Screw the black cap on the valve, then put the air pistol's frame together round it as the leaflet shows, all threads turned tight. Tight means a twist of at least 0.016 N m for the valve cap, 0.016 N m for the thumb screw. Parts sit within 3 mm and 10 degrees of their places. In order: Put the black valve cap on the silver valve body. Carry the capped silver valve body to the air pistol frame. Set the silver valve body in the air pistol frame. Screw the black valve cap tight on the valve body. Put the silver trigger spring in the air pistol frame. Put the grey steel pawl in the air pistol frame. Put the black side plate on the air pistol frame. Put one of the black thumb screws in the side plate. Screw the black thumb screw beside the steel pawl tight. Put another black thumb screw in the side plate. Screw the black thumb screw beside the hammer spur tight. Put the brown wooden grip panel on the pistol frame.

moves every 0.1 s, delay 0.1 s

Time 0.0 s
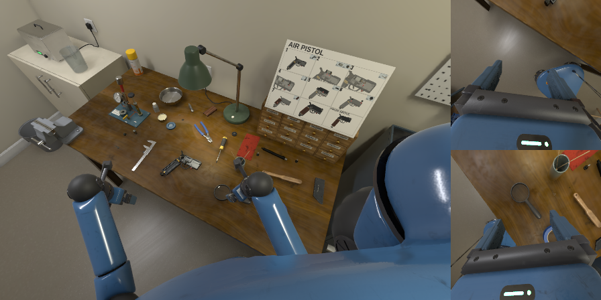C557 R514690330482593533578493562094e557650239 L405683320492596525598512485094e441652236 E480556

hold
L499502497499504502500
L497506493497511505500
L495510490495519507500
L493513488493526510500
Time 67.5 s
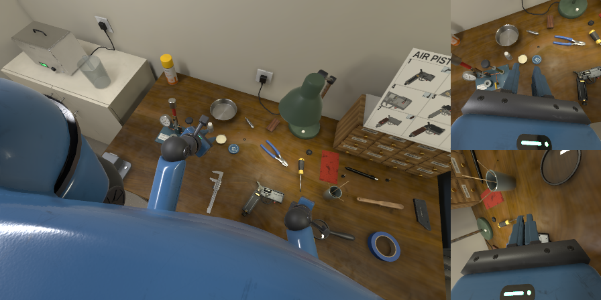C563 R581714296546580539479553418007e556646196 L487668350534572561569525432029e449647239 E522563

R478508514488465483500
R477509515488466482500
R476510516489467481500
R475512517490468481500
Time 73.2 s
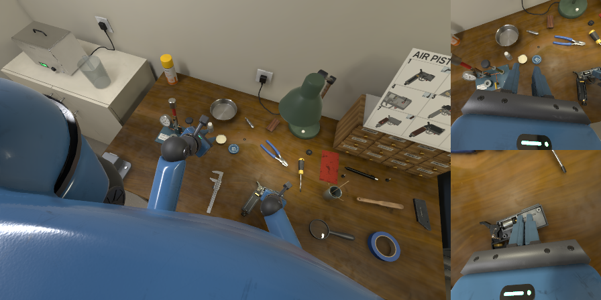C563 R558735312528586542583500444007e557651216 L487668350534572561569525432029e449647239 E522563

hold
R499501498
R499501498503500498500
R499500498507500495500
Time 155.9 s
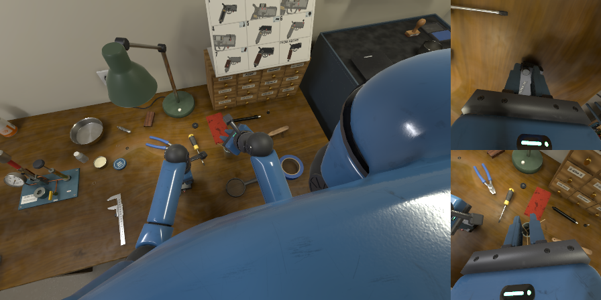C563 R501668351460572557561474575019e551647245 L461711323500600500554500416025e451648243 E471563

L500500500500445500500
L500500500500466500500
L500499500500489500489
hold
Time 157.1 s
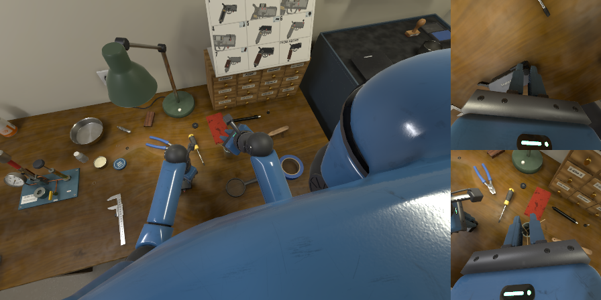C563 R501668351460572557561474575019e551647245 L461711323500600500574500433015e451647244 E471563

L500500500500558500500
L501500500500558500500
L501500500500559500500
L500500500500559500500
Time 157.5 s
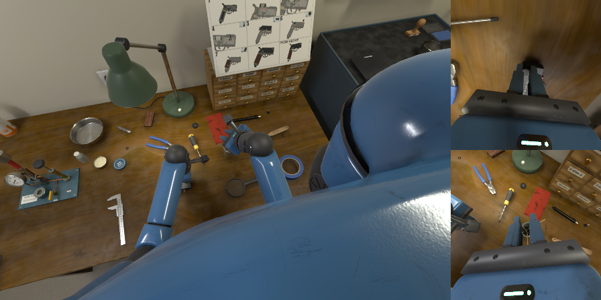C563 R501668351460572557561474575019e551647245 L462711323500600501494501400015e451648243 E471563

L500500500499559500500
L500500500499559500500
L500500500500558500500
L500500500500558500500
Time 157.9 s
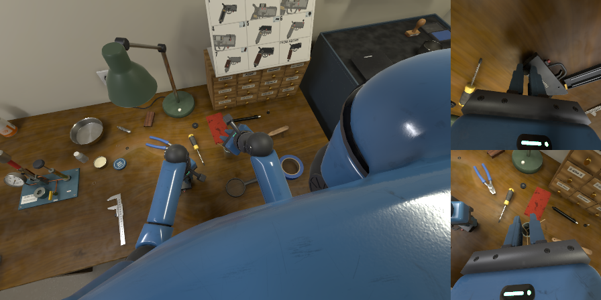C563 R501668351460572557561474575019e551647245 L461711323500600500425500434015e451647244 E471563

L500500499500559500500
L500500499500559500500
L500500500500559500500
L500500500500559500500
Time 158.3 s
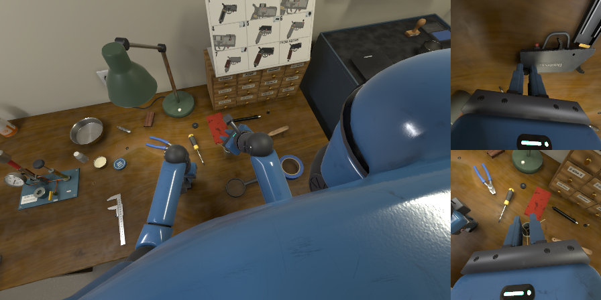C563 R501668351460572557561474575019e551647245 L461711323500600500402500517015e451648243 E471563

L500500500500558500500
L500500500500558500500
L500500500500559501500
L500500500500559501500
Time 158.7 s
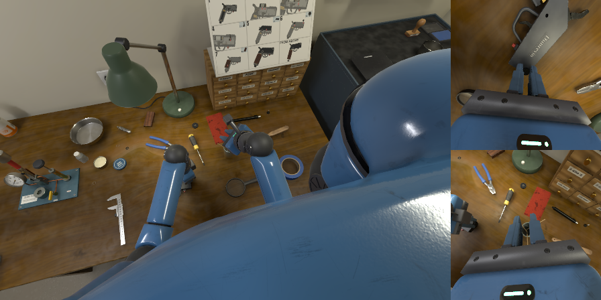C563 R501668351460572557561474575019e551647245 L462711323500600500462500593015e451647244 E471563

L500500500500559500500
L500500500500559500500
L500500500500558500500
L500500500500558500500
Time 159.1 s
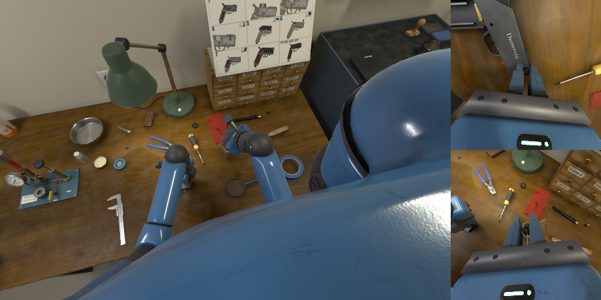C563 R501668351460572557561474575019e551647245 L462711323500600500549500587015e451647244 E471563

L500500500500558500500
L500500500500559500500
L500500500500555500500
L500500500500534500500
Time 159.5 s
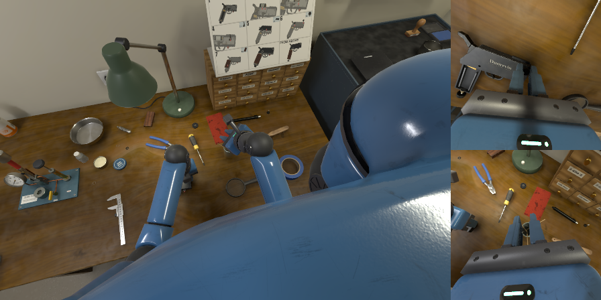C563 R501668351460572557561474575019e551647245 L462711323500600500598500519015e451647244 E471563

hold
hold
L500500500500500500500
hold
L500500500500500500509
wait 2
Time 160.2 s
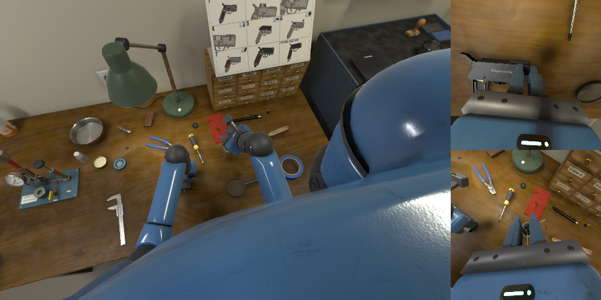C563 R501668351460572557561474575019e551647245 L462711323500600500600500508015e451647244 E471563

hold
hold
hold
L500500500500497500500
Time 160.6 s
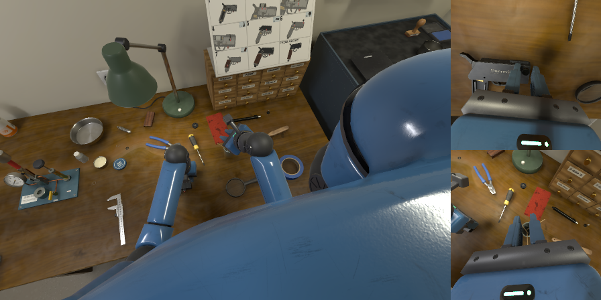C563 R501668351460572557561474575019e551647245 L462711323500600500600500508024e451647244 E471563

L500500500500480500500
L500499500500462500500
L500499500500454500500
L500500500500453500500
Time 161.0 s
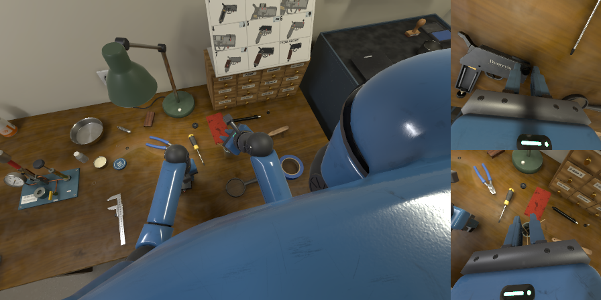C563 R501668351460572557561474575019e551647245 L462711323500600500584500554024e451647244 E471563

L500500500500453500500
L500500500500453500500
L500500500500453500500
L500500500500453500500
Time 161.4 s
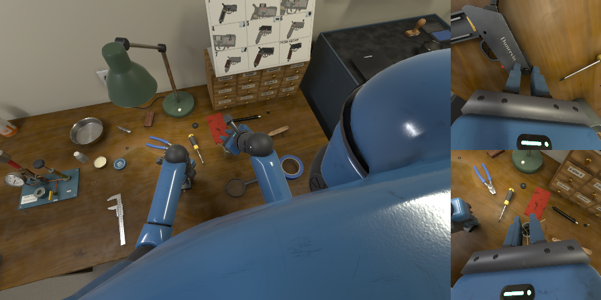C563 R501668351460572557561474575019e551647245 L462711323500600500537500593024e451647244 E471563

L500500500500453500500
L500499500500456500500
L500499499500473500500
L500500499500491500500
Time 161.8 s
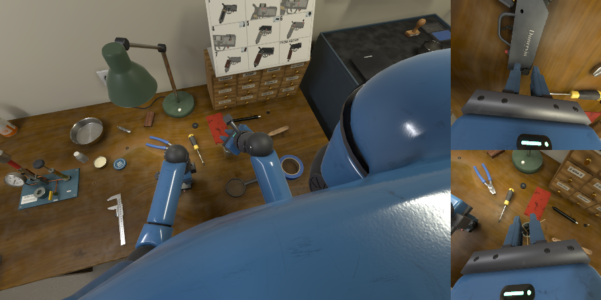C563 R501668351460572557561474575019e551647245 L461711323500600500470500595024e451647243 E471563

L500500500
hold
L500500500500500500490
L500500500
hold
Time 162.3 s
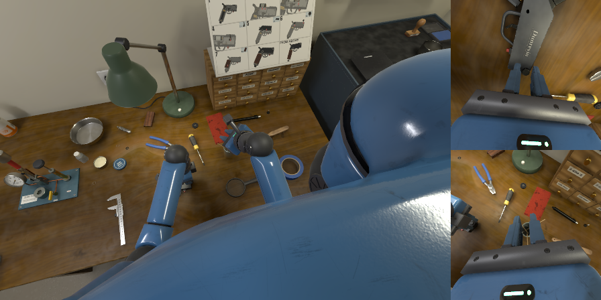C563 R501668351460572557561474575019e551647245 L461711323500600500468500595024e451647244 E471563

hold
L500500500500504500500
L500500500500520500500
L500500500500538500500
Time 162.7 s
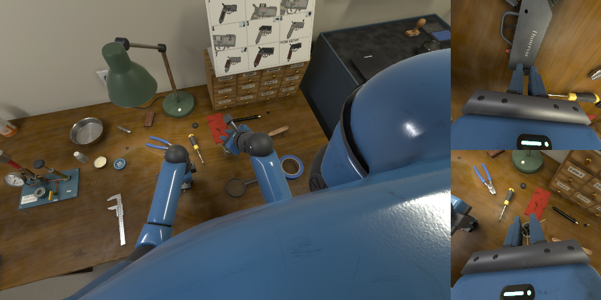C563 R501668351460572557561474575019e551647245 L461711323500600500481500598016e451647244 E471563

L500499500500546500500
L500499500500547500500
L500500500500547500500
L500500500500547500500
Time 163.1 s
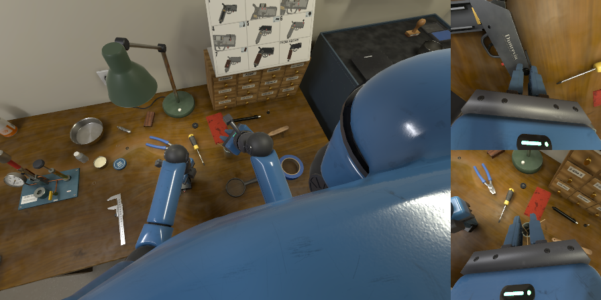C563 R501668351460572557561474575019e551647245 L462711323500600500542500591016e451647244 E471563

L500500500500547500500
L500500500500547500500
L500500500500547500500
L500500500500544500500
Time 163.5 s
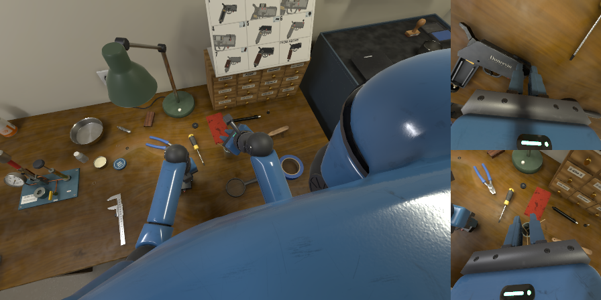C563 R501668351460572557561474575019e551647245 L461711323500600500595500533016e451647244 E471563

L500500500500528500500
hold
hold
hold
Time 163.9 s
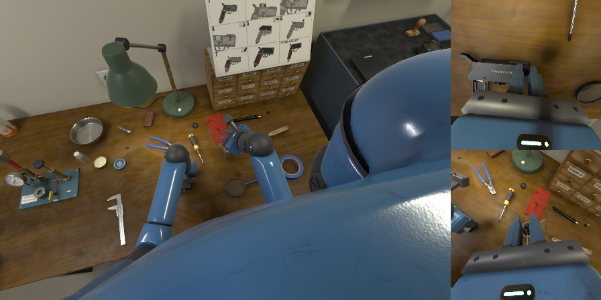C563 R501668351460572557561474575019e551647245 L462711323500600500600500509015e451647244 E471563

L500499499500500500511
hold
hold
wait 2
L500500500
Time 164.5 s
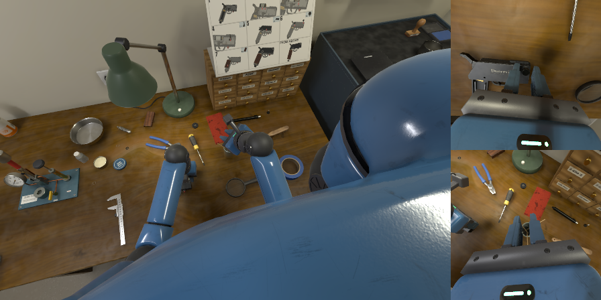C563 R501668351460572557561474575019e551647245 L461711323500600500600500508026e451647244 E471563

hold
L500498501
L500495500
L500491500
L500488500500500500516
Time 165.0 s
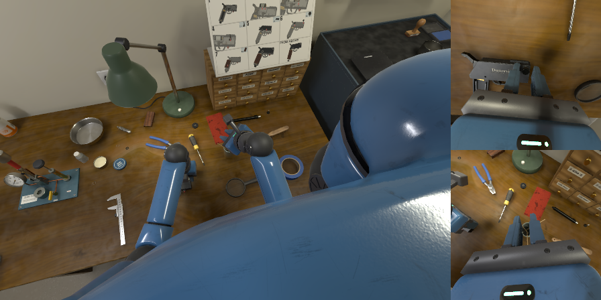C563 R501668351460572557561474575019e551647245 L461710323500600500600500508026e451647244 E471563

L500486500
L500486500
L500488499
L500492499
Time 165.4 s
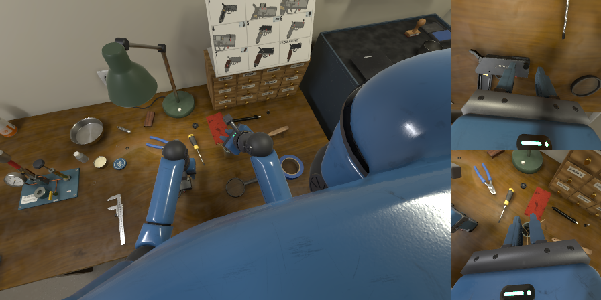C563 R501668351460572557561474575019e551647245 L461703323500600500600500508042e451647244 E471563

L500497500
hold
hold
R508500509500501501500 L500489500501499500500
R517500520500503501500 L499478500501495500500
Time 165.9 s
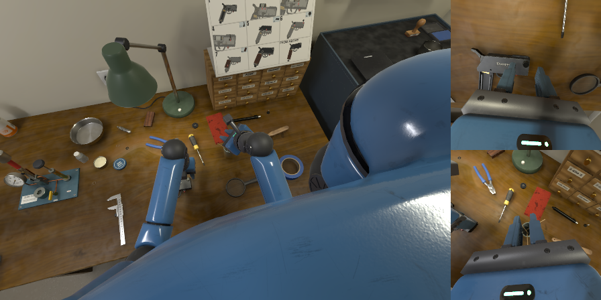C563 R501668352460571557561475575019e550647246 L461702323500600500600500509042e451648243 E471563

R526500531500506502500 L496477498502484500500
R533501539499508504532 L493480497503472501500
R537503544499511505500 L489483495504464501500
R540505547500513506500 L487486494505461500500
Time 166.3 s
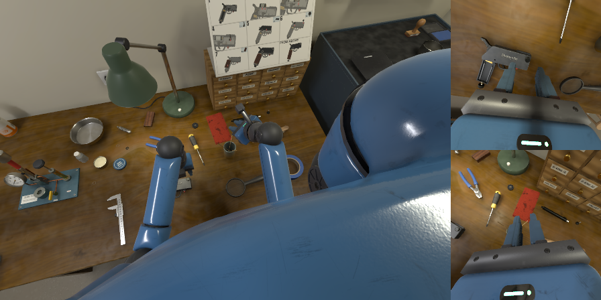C563 R514669367462570561569478569019e543650256 L459692322499600504592500539042e450648241 E471563

R540509547500514507500 L486489494505461499500
R540513546500514507500 L486491494506461498500
R539519546500514507500 L486492494506460498500
R538524545500513507500 L487493494506461497500
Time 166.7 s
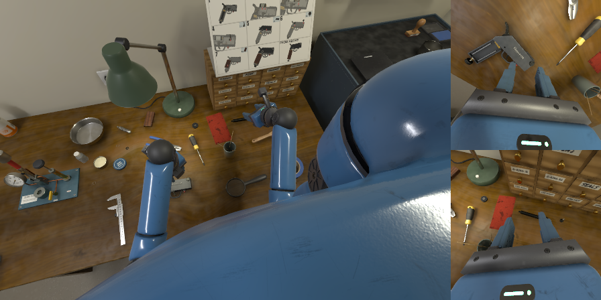C563 R532674387468566568584487553051e542651272 L453687319496599511553492584042e448650235 E471563

R536529543500512506500 L487494494506461497500
R535532541500511506500 L487495494506461496500
R533533538501510505500 L487495495507461495500
R529535534501508504500 L487495494508461495500
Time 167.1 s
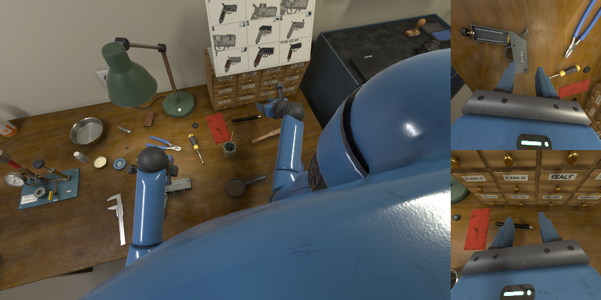C563 R548687406473563573593496538051e546649287 L447685316493598518496482598042e448650229 E471563

R521535525500506503500 L488495494508461494500
R514533516500504502500 L489496495508461493500
R506528508 L488496495508462492500
R501521502 L488496495509462492500
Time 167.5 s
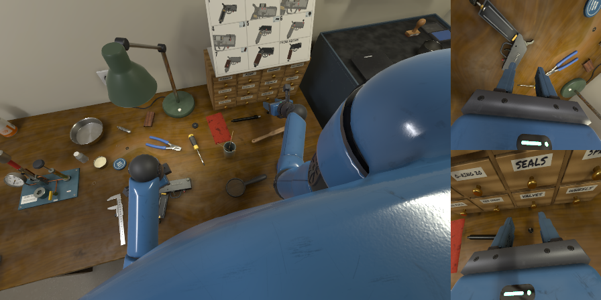C563 R557702416476562575595500531051e550646298 L442683314490596525440475575042e447651223 E471563

R499511499 L488495494509462491500
L488495494509462490500
L489496495509462490500
L489496495510463489500
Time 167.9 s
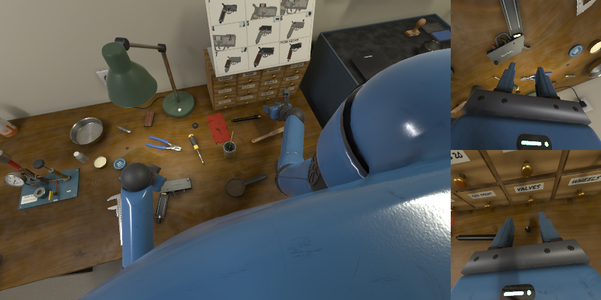C563 R557706416476562575595500531051e550646299 L436681312488594532406479525042e447651217 E471563

L489496495510464488500
L489496495510463488500
R500500500 L488496495510463487500
L488495495511464486500
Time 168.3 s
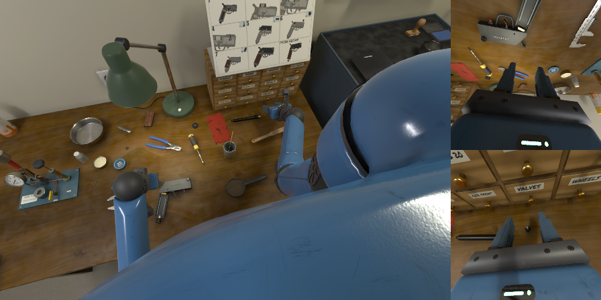C563 R557706416476562575595500531051e550646299 L431679310485591538405498468042e448651211 E471563

L489496495511465486500
L489496495511465486500
L488495495512465485500
L488495495512465484500
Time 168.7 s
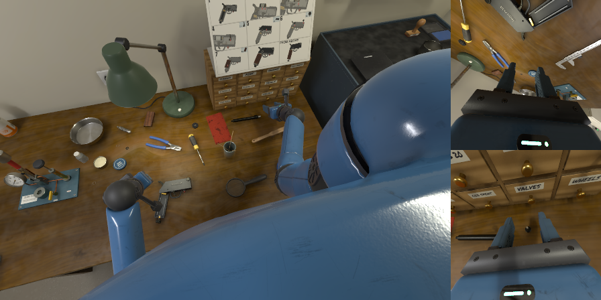C563 R557706416476562575595500531051e550646299 L426677308482588544438525426042e449650206 E471563

L488496495512465483500
L489496494512466483500
L488495494513467482500
L487495494513467482500
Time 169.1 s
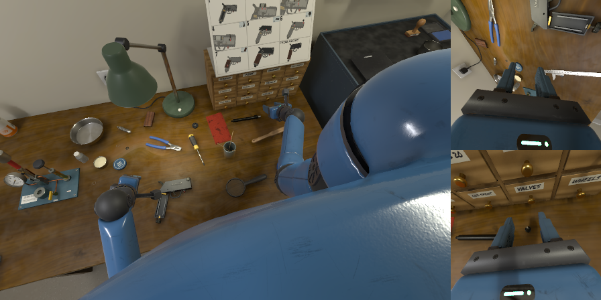C563 R557706416476562575595500531051e550646299 L421675305480584550492550414042e452649201 E471563

L487495494513467481500
L487495494514468480500
L486494494514468480500
L485495493513469480500
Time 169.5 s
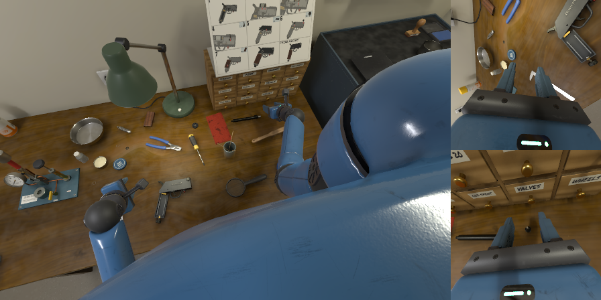C563 R557706416476562575595500531051e550646299 L415673303478579557548559436042e456648197 E471563

L484494493514469479500
L483494493514470479500
L484494493513473480500
L484494493512476481500
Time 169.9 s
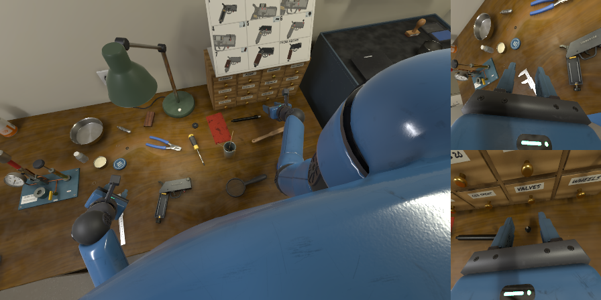C563 R557706416476562575595500531051e550646299 L409671300476575561583549473042e459647196 E471563

L485494494510480484500
L488495495508485488500
L493497497504492494500
L498500499501497498500
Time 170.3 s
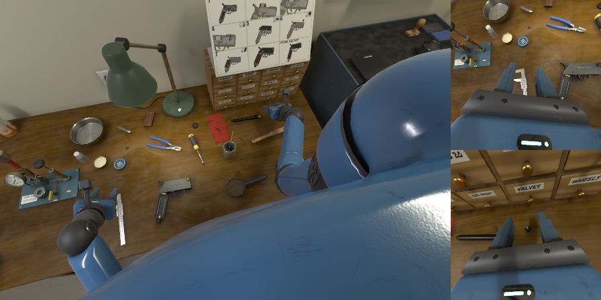C563 R557706416476562575595500531051e550646299 L402668297474572565596527508042e463647197 E471563

L499500499
hold
R500500500500500500469 L500500500
R500503500
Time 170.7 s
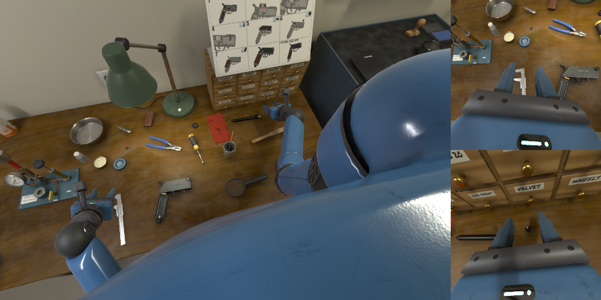C563 R557706416476562575595500531051e550646299 L401668297474571565596525511042e463647197 E471563

R499507500
R499509500
R500509501
R500508500
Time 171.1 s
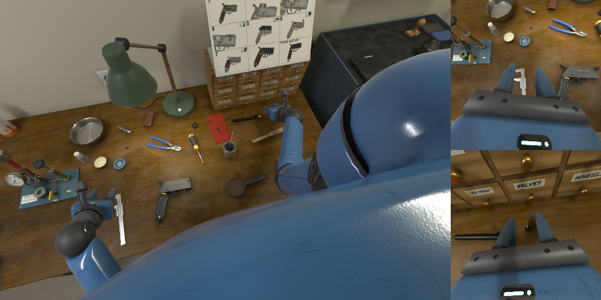C563 R557708417476562575595500531034e550646300 L401668297474571565596525511042e463647197 E471563

R500507499
R500505500
R500503500
hold
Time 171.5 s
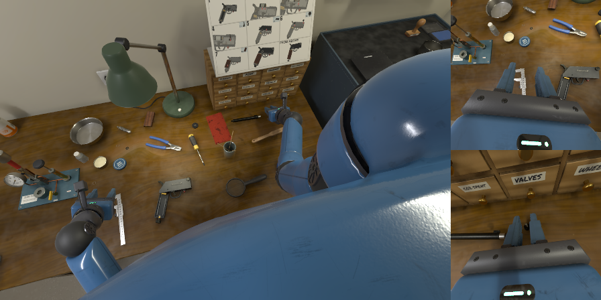C563 R557712417476562575595500531020e551645301 L401668297474571565596525511042e463647197 E471563

hold
R500500500500500500480
hold
hold
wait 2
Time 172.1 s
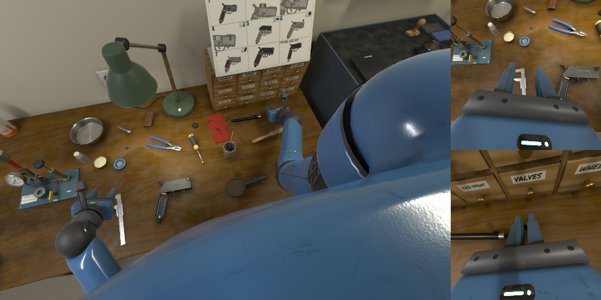C563 R557712417476562575595500531006e551645301 L401668297474571565596525510042e463647197 E471563

hold
hold
hold
R499487500
R498474501500500501500
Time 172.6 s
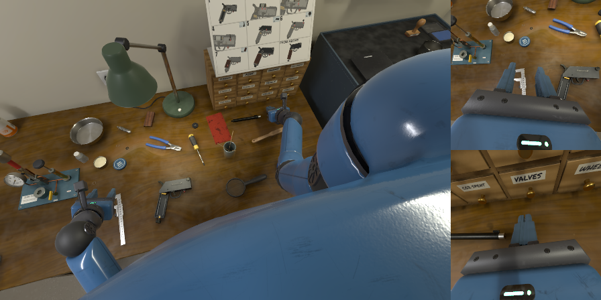C563 R557710417476562575595500531002e550645300 L401668297474571565596525510042e463647197 E471563

R491462501500500503500
R482454500500499505500
R471451499500498508500
R462452497500498510500
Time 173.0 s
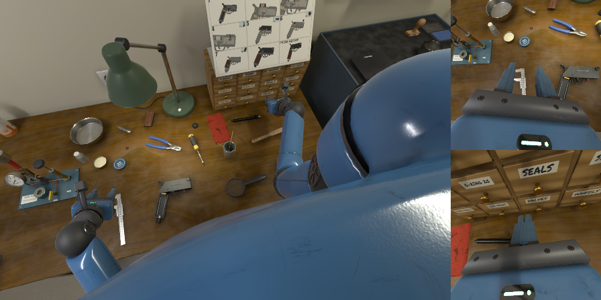C563 R549691417471560575595507531002e548647296 L401668297474571565596525511042e463647197 E471563

R456455496499498511500
R454457496499497512500
R453459495499497513500
R452460494498497514500
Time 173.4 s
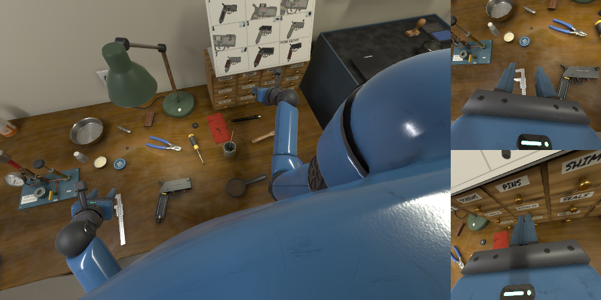C563 R529672415458555573591524534002e545648293 L401668297474571565596525511042e463647197 E471563

R452460493497496515500
R452461493497496515500
R451462492498494513500
R451462490500492511500
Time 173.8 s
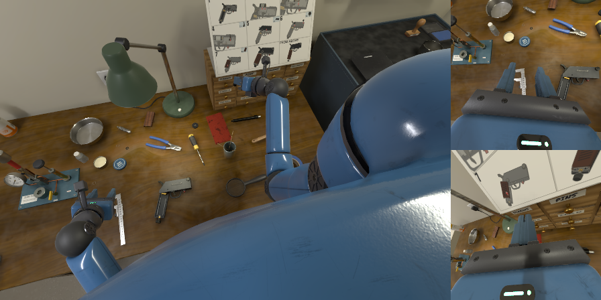C563 R507654412443547567581544538002e542648295 L401668297474571565596525511042e463647197 E471563

R451463487502490510500
R450465485504488509500
R450468482505487509500
R449471479504487510500
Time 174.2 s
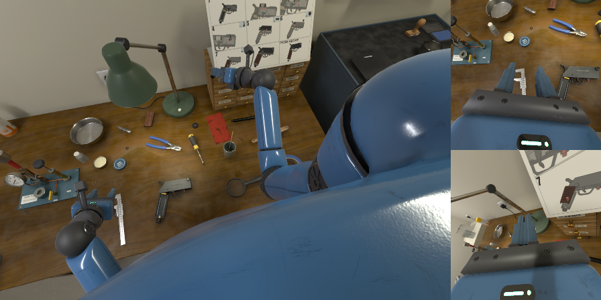C563 R485639405426535558567552553002e538647297 L401668297474571565596525511042e463647197 E471563

R449475475501488512500
R449480471499488515500
R450487467496488518500
R452494463492489520500
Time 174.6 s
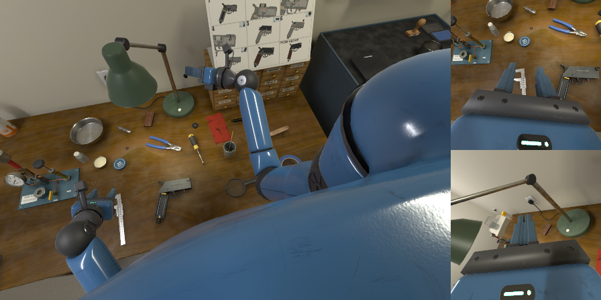C563 R465631395413520545546563562002e536647296 L401668297474571565596525511042e463647197 E471563

R455504459486489521500
R458513457480489522500
R462521456475489522500
R465527456471488521500
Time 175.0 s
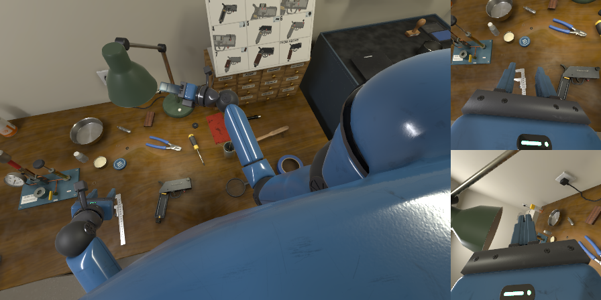C563 R443635374403495526507590544002e534649287 L401668297474571565596525511042e463647197 E471563

R469531458468487519500
R471534459466487518500 L501499502500501499484
R472535461466487515500 L503495511502501495500
R473533464469488513500 L505490521504502488500
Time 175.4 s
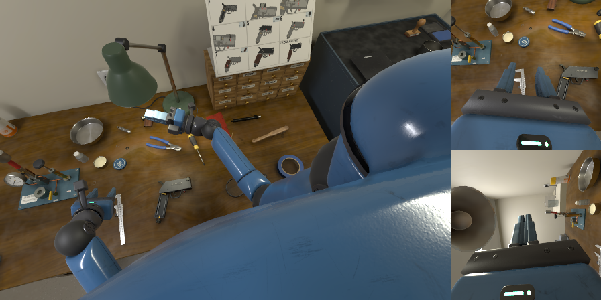C563 R429650356403478514477597493002e532649284 L402667299477571566597522510037e462648199 E471563

R476528470475490510500 L508487532506503477500
R480525477482492506500 L509484539506505468500
R484519484490495504500 L510482541505506463500
R489515489496498502500 L512483542503507460500
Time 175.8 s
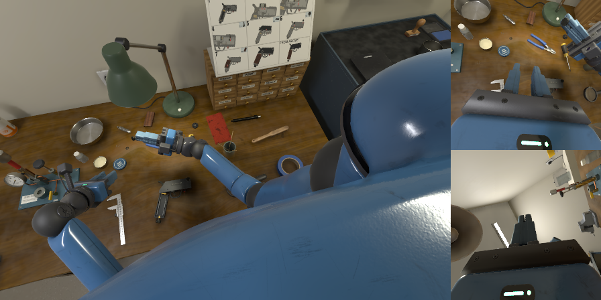C563 R420661345405470510468587463002e527648286 L406661315513568572597478504026e448651217 E471563

R495508494499499501500 L515486543501508461500
L517491542499508465500
L519500537498506475500
L519508529498503486500
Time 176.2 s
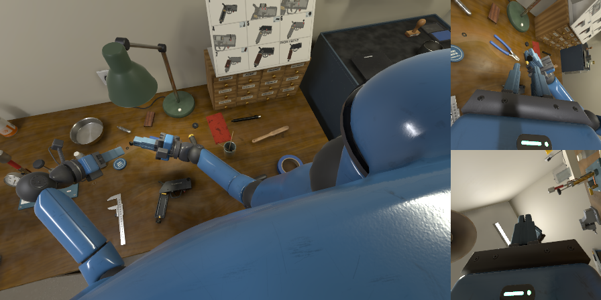C563 R418663343405469509468587462002e526648286 L413658333552553568574433495026e434648235 E471563

L516510521499501494500
L511509513
L506505506
hold
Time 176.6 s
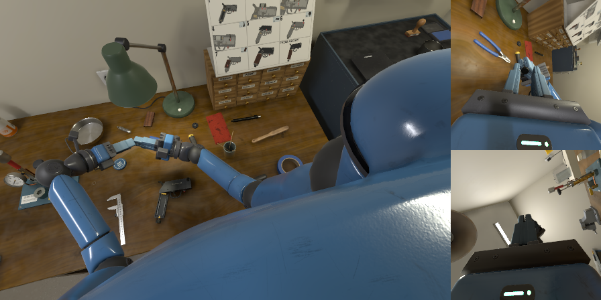C563 R418663344405469509468587462002e525648287 L418661340555550567571429495026e433648238 E471563

hold
L499501500500500500485
L500500500
hold
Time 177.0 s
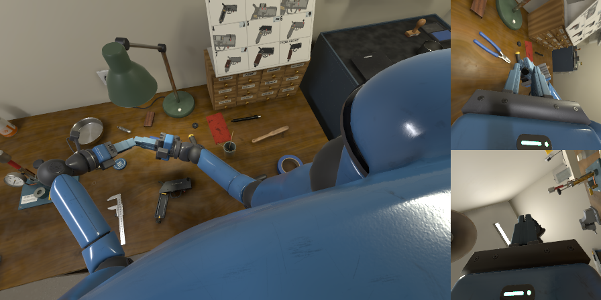C563 R418663344405469509468587462002e526648287 L418661340555550567571429495026e433648238 E471563

hold
hold
hold
L500500500501500500495
hold
